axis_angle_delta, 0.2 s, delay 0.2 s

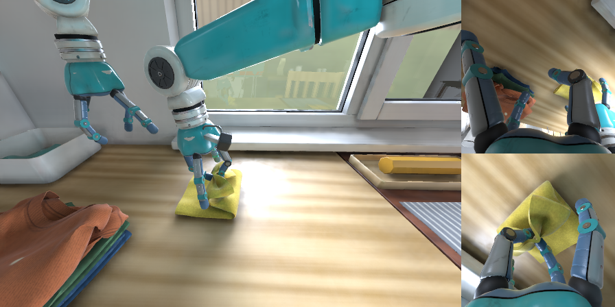R 453 41 49, -2 -21 -98, 8 97 -21, 3, tips 0 -16 122, 75 0 122, 0 1 118, -76 0 122. L 483 236 144, -1 -3 -100, 96 -28 0, 47, tips 0 30 123, 96 0 108, 0 -30 124, -96 0 108. Base. Head 0 30. Camera 168 0 275, 87 0 -50, 0 -100 0

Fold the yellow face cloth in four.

right position: 0.1 0.9 -0.8; rotation: 0.99 0.07 0.13 0.5; gripper: 0.0; thumb: 0.0 1.8 -1.0; index: 0.0 0.0 0.0; middle: 0.0 -1.7 -1.3; ring: 0.0 0.0 0.0
left position: 0.0 0.0 0.0; gripper: 4.7; thumb: 0.0 0.0 0.0; index: 0.0 0.0 0.0; middle: 0.0 0.1 0.0; ring: -0.1 0.0 0.0
base: 0.0 0.0 0.0
head: 0.0 -0.1
